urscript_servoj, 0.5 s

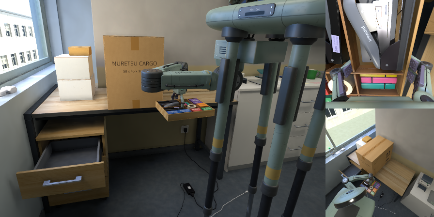R joints -77 90 87 139 -91 -91 40, 549 40 786, 2 -1 -100, 98 -21 3, 108. Torso joints 598. Base. Camera -433 764 1194, 80 -50 -33, -52 -85 2
servoj([-1.3420, 1.5662, 1.5191, 2.4221, -1.5879, -1.5908, 0.6993])
rq_move(26)
set_torso([0.598])
set_base([0.000, 0.000, 0.0000])

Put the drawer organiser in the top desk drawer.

servoj([-1.3312, 1.5731, 1.5098, 2.4076, -1.6179, -1.6054, 0.7016])
rq_move(84)
set_base([0.013, 0.015, 0.0421])
